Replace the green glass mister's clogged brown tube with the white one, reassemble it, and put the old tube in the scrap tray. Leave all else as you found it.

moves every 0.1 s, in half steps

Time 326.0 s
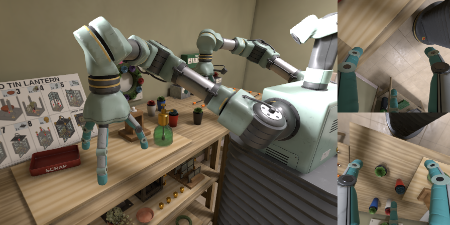C521 R540566479500600500416500445142t500418647i571541647m429541647e607519501 L469565347500600500583500555142t500582647i571459647m429459647e491519412

R503498500t500501500i499499500m498501499 L503496500
Ri496498501m487508492
Rt500519506i484491505
Rt500524507i484491505
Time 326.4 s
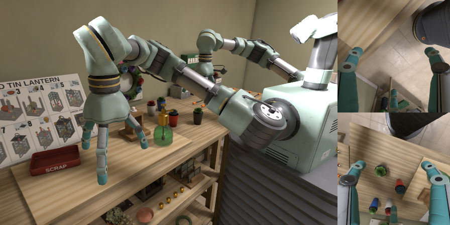C521 R540566479500600500416500445141t500429650i561536650m419547640e607519501 L469565348500600500583500555142t500582647i571459647m429459647e491519412

Rt500524506i483490504
Rt500525503i483490502
Rt500525501i483490501
Rt500525499i483490500
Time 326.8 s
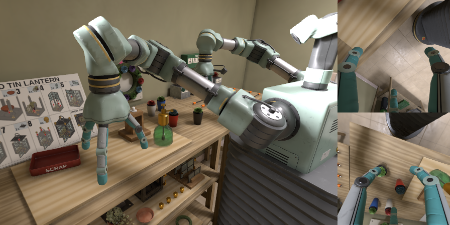C521 R540566479500600500416500445105t500462655i541524653m417548639e607519501 L469565348500600500583500555142t500582647i571459647m429459647e491518412

Rt500524497i484490499
Rt500522495i485491498
Rt500516495i486492498
Rt500511495i487493498
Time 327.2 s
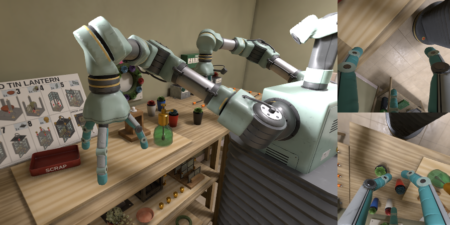C521 R540566479500600500416500445074t500488649i523513651m417549639e607519501 L469565348500600500583500555142t500582647i571459647m429459647e491518412

Ri488493497
Ri488493497
Rt500501499i490494497
hold
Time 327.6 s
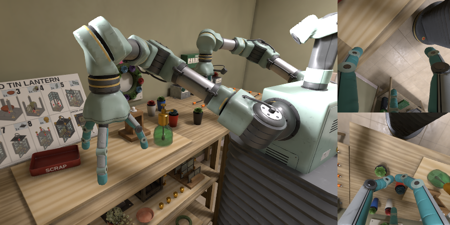C521 R540566479500600500416500445061t500492647i509505648m417549639e607519501 L469565348500600500583500555142t500582647i571459647m429459647e491519412

hold
R504496498
R507496498
hold
R507496498
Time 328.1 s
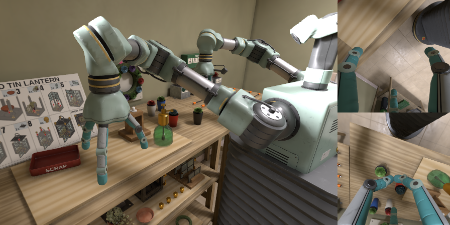C521 R541566479500600500416500445060t500492647i508504647m417549639e607519501 L469565348500600500583500555142t500582647i571459647m429459647e491519412

hold
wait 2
R503492500 L504494498
R503482500e496486499 L504482498e500490503
R503464500e496470499 L504464498e500472503
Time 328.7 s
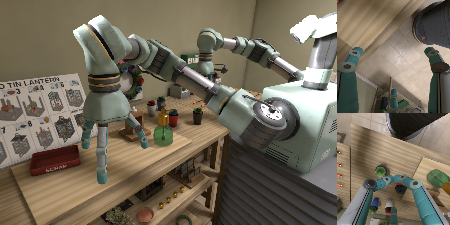C521 R541565479500600500416500445060t500492647i508504647m417549639e607518501 L469564347500600500583500555142t500582647i571459647m429459647e491518412

R503446500e497452497 L503446500e500454503
R504434498e498442496 L503434500e502444501
R504434498e497440495 L503432500e502442501
R504438498e497444497 L503438500e500446503
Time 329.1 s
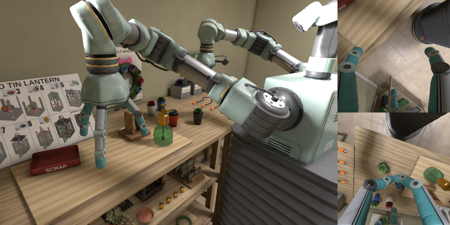C521 R541556479500600500416500445060t500492647i508504647m417549639e607510500 L469556347500600500583500555142t500582647i571459647m429459647e491509412

R503440500e496444499 L503438500e500448503
R503442500e496446499 L503442500e499448504
R503444500e496446499 L503442500e497450503
R503452500e496452502 L503452500e496456505
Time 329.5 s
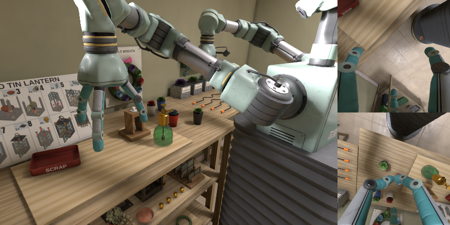C521 R541546479500600500416500445060t500492647i508504647m417549639e607501500 L469546348500600500583500555142t500582647i571459647m429459647e491501412

R504468498e495468503 L504466498e496470505
L504482498
hold
R503496500
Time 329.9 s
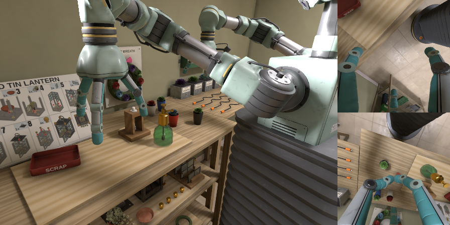C521 R541544479500600500416500445060t500492647i508504647m417549639e607497501 L469543347500600500583500555142t500582647i571459647m429459647e491496412

hold
hold
hold
B499500498
B497502490
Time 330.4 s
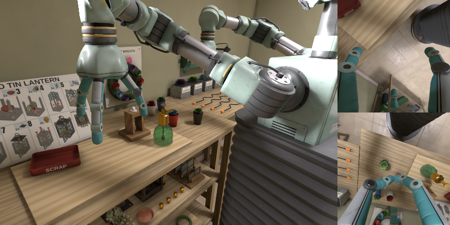C521 R541544479500600500416500446060t500492647i508504647m417549639e607497501 L469543348500600500584500555142t500582647i571459647m429459647e491496412

B494505476
B490507462
B487510450
B484512440
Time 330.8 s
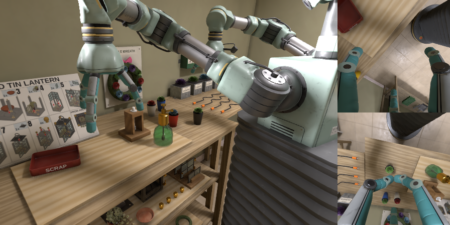C521 R552544482500600500410500456060t500492647i508504647m417549639e618497496 L464543360500600500590500544142t500582647i571459647m429459647e493496420

B482514431
B481514426
B481515425
B481515426
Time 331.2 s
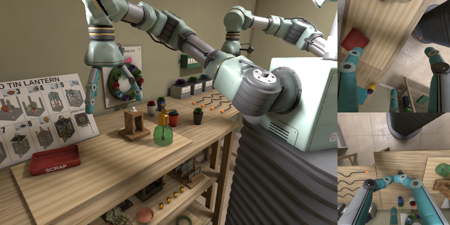C521 R571544483500600500403500477060t500492647i508504647m417549639e638497483 L459543383500600500597500524142t500582647i571459647m429459647e500496435

B482514429
B484513436
B486511445
B489508456
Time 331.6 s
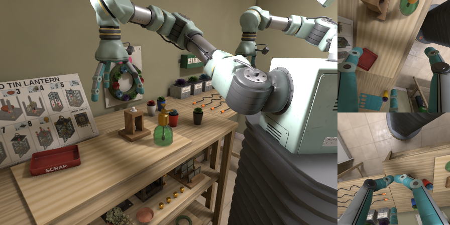C521 R587544481500600500400500495060t500492647i508504647m417549639e654497468 L459543403500600500600500506142t500582647i571459647m429459647e509496448

B492505469
B496503484
hold
hold
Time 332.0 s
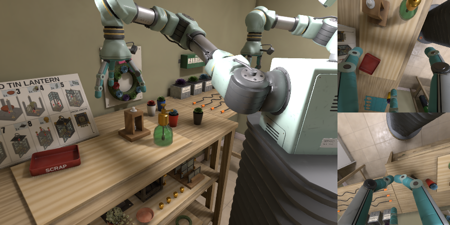C521 R591544481500600500400500499060t500492647i508504647m417549639e658497463 L460543408500600500600500501142t500582647i571459647m429459647e513496451

hold
hold
hold
hold
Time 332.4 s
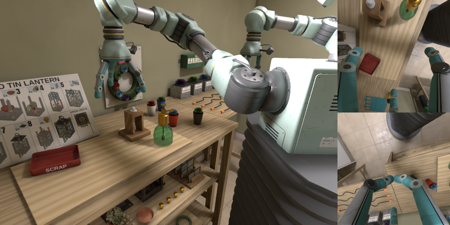C521 R591544481500600500400500499060t500492647i508504647m417549639e658497463 L460543408500600500600500501142t500582647i571459647m429459647e513496451

hold
hold
R476514485501472514500 L514502509500534500500t500496500i496502500m504502500
R447530473504442529500 L527506517500570500500t500488500i489506500m511506500
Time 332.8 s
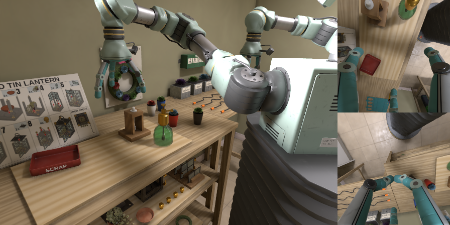C521 R590544481499600500400499497060t500492647i508504647m417549639e658497463 L460543408500600500600500498142t500581647i570460647m430460647e513496451

R422546460510414544500 L540508527500600500500t500488500i490506500m510506500
R409552457517400552500 L544510531502612501500t500491500i491506500m509506500e573452505
R401556453524396556500 L546510532500618500500t500494500i491506500m509506500e575448499
R398558451530396558500 L545512534500620500500t500495500i490505500m510505500
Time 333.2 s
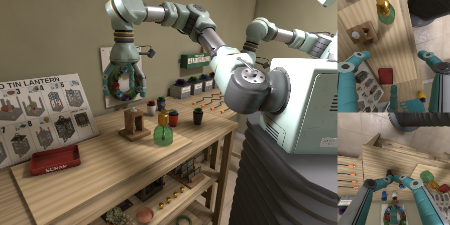C521 R574553474471596500421476443060t500492647i508504647m417549639e660510468 L467545414500600500579500439112t500566647i555469647m445469647e523489452

R397558449540398558500 L543512533500620500500t500495500i490505500m510505500
R397558449547400559500 L543512533500620500500t500493500i490505500m510505500
R397558449557404559500 L545512534500620500500t500492500i490506500m510506500e569448482
R397558449563408559500 L548512533500622500500t500492500i490506500m510506500
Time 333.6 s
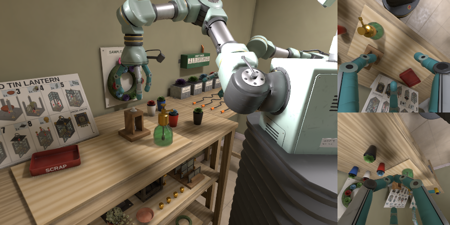C521 R556563467442582499471479407060t500492647i508504647m417549639e659528471 L473548419500600500526500403088t500557647i543475647m457475647e534481450

R397560449570416560500 L548510533502622501500t500492500i490506500m510506500
R395560448576420559500 L546510532502622501500t500492500i495503500m505503500
R395560448583428560500 L546510532500620500500t500491500i496503500m504503500e552454465
R395560448589434559500 L545512534500620500500t500489500i496502500m504502500e547454461
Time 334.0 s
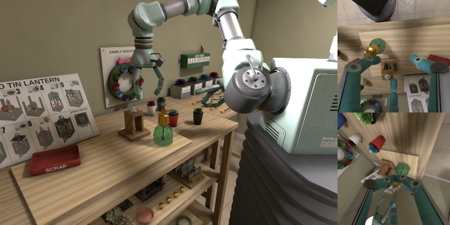C521 R539572460420560499515517403060t500492647i508504647m417549639e655547470 L480550425500600500461500408069t500547647i535480647m465480647e543472445

R395562448593442560500 L545512534500620500500t500499499i498501499m502501499
R397562449597448561500 L546512532500622500500t500493498i488507497m512507497
R401560450597458558500 L546512532500622500500t500496500i499501500m501501500
R410554455591466553500e447624439 L546512532500622500500e526460452
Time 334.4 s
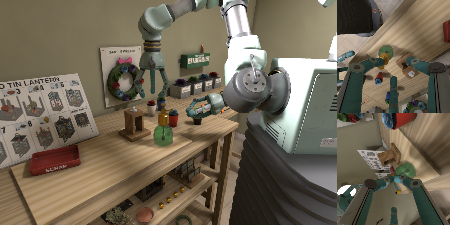C521 R522581452405533498525568431060t500492647i508504647m417549639e648566465 L487553430500600500413500451056t500540646i530483646m470483646e550465438

R437538467567480539500 L545512534502620501500t500498501e520460450
R465522479539490522500 L545510534502620501500e513462449
L544510531500614500500i501499500e507466454
L541508528500604500500e502472460
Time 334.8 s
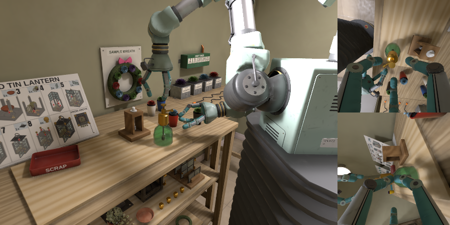C521 R516585449402521498519585450060t500492647i508504647m417549639e643578458 L493555436500600500401500513059t500538647i533481647m468481647e553459430

L532506521500576500500
L520502514501548498500
L509500505501524498500
hold
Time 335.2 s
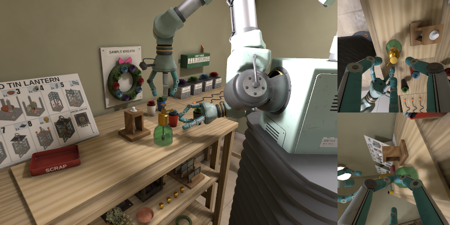C521 R516585449402521498519585451060t500492647i508504647m417549639e643579458 L496556438500600500408500539059t500538647i533481647m468481647e552456426

hold
hold
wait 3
L505496497
L507494495
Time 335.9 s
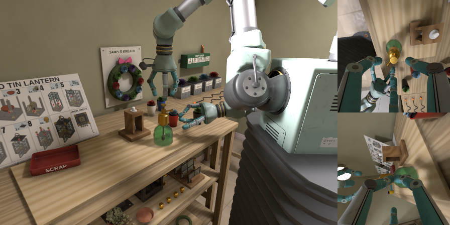C521 R515585449402521498519585450060t500492647i508504647m417549639e643579458 L496556438500600500408500540059t500538647i533481647m468481647e552456425

hold
hold
hold
hold
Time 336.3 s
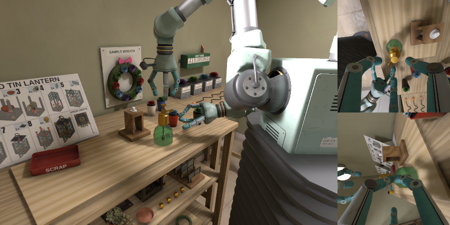C521 R516585449402521498519585450060t500492647i508504647m417549639e643579458 L497556438500600500408500540059t500538647i533481647m468481647e553456425

R484510497e484508492 L501500498502528501500
R467522496e467520481 L501502498502556501500e481492485
R448536494 L501504498502580501500e485496490
R438540494 L500504497500590500500e487498497
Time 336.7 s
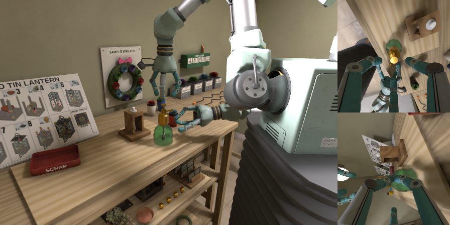C521 R510589449402521498519585451060t500492647i508504647m417549639e639581456 L497556438500600500423500564059t500538647i533481647m468481647e551455423

R435536494 L500506497500594500500e492502504
R435526494 L501506498500594500500e491504505
R442516492 L501506498500594500500e492502504
R451508491 L503504497500594500500e494504508
